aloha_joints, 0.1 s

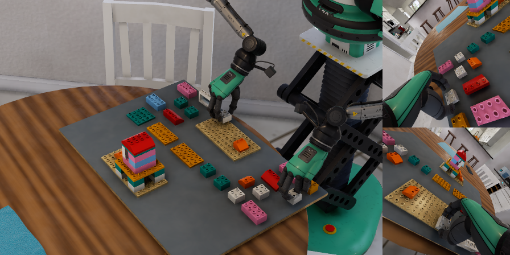R joints 94 37 -116 123 32 -75 105, 426 -65 47, 0 -2 -100, 100 -4 0, 28, tips 15 25 124, 24 68 125, 7 68 126, -10 43 56, -22 42 51. L joints 66 77 -84 119 36 -51 66, 476 293 48, 0 0 -100, -100 -6 0, 40, tips 15 -20 124, 23 -75 125, 6 -74 125, -10 -40 66, -21 -39 59. Torso joints 235. Base. Camera 1376 1079 1162, -46 -64 -62, -81 58 1
[1.151, 1.339, -1.461, 2.072, 0.632, -0.894, 1.145, 0.41, 0.015, -0.020, 0.124, 0.023, -0.075, 0.125, 0.006, -0.074, 0.125, -0.010, -0.040, 0.066, -0.021, -0.039, 0.059, 1.639, 0.644, -2.024, 2.152, 0.565, -1.316, 1.832, 0.29, 0.015, 0.025, 0.124, 0.024, 0.068, 0.125, 0.007, 0.068, 0.126, -0.010, 0.043, 0.056, -0.022, 0.042, 0.051, 0.235, 0.000, 0.000, 0.000]

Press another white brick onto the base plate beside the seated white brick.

[1.129, 1.318, -1.469, 2.051, 0.594, -0.885, 1.165, 0.33, 0.015, -0.024, 0.124, 0.023, -0.071, 0.125, 0.006, -0.069, 0.125, -0.010, -0.040, 0.065, -0.021, -0.039, 0.060, 1.629, 0.642, -2.029, 2.142, 0.551, -1.304, 1.829, 0.13, 0.017, 0.040, 0.121, 0.023, 0.061, 0.124, 0.006, 0.062, 0.124, -0.011, 0.042, 0.056, -0.022, 0.042, 0.051, 0.235, 0.000, 0.000, 0.000]
